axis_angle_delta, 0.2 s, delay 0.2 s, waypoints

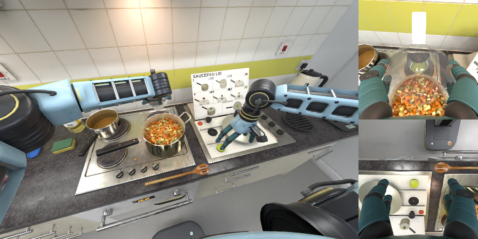R 352 -320 206, 0 0 -100, 0 100 0, 112, tips 19 -66 131, 19 66 131, -19 66 131, -19 -66 131. L 642 -44 277, 75 4 -66, 6 -100 0, 112, tips 18 65 130, 19 -65 130, -19 -65 130, -19 66 130. Base. Camera 133 -24 615, 68 -18 -71, -26 -97 0

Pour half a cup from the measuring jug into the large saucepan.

right position: 0.0 0.0 0.0; rotation: -0.50 -0.87 0.01 0.1
left position: -2.3 6.8 2.0; rotation: -0.05 1.00 0.01 16.2; gripper: 9.9; thumb: -0.1 -2.9 0.5; index: 0.0 5.1 0.3; middle: 0.1 5.3 0.2; ring: 0.1 -5.4 0.2
base: 0.0 0.0 0.0
